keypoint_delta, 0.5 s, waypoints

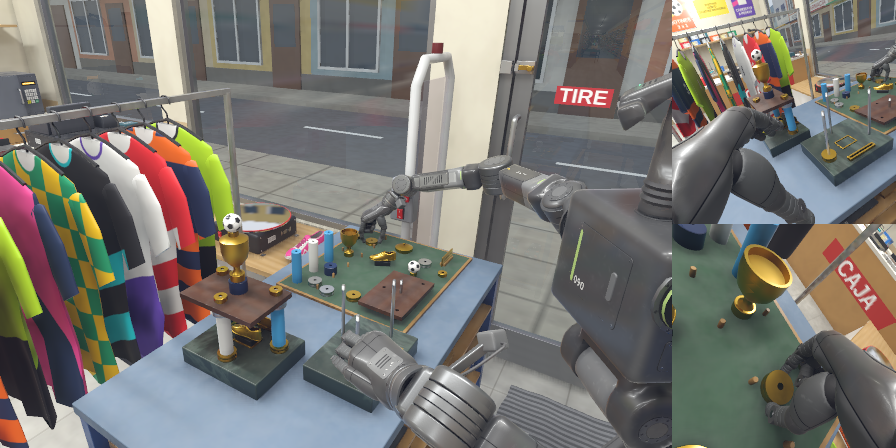R 126 682 1412, 0 100 0, -100 0 8, 23, tips 15 21 124, 15 74 126, 6 43 74, -10 40 66, -21 39 59. L 72 468 521, 8 82 56, 66 38 -65, 96, tips 15 12 123, 21 -106 124, 4 -106 125, -13 -107 122, -28 -104 102. Base. Camera 1606, 0 40 91, 100 0 0

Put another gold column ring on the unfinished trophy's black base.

R500501500483500501518499498t500514498i502486497m500500494r500500495l501501495 L500500500 B500500500
